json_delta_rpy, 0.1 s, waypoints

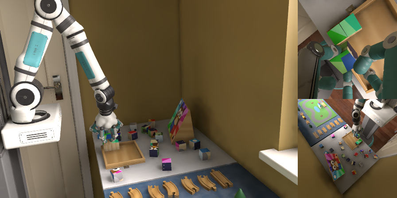R 367 86 104, 0 34 -94, 0 -94 -34, 37, tips 0 -31 147, 26 -8 108, 14 20 147, -14 20 148, -25 -8 108. Base. Camera 258 -1185 631, 24 93 -27, 96 -26 -6

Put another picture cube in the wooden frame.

{"arm": {"position": {"x": 0.0, "y": 0.0, "z": -8.0}, "rotation": {"roll": 0.0, "pitch": 0.0, "yaw": 0.1}, "grip": 0.14, "thumb": {"thumb_x": 0.0, "thumb_y": 13.1, "thumb_z": -5.4}, "index": {"index_x": 0.0, "index_y": -0.2, "index_z": 0.9}, "middle": {"middle_x": 0.3, "middle_y": -10.4, "middle_z": -3.5}, "ring": {"ring_x": -0.3, "ring_y": -10.3, "ring_z": -3.5}, "little": {"little_x": -0.1, "little_y": 0.0, "little_z": -0.1}}, "base": {"forward": -0.2, "left": 0.0, "turn_left": 0.0}}
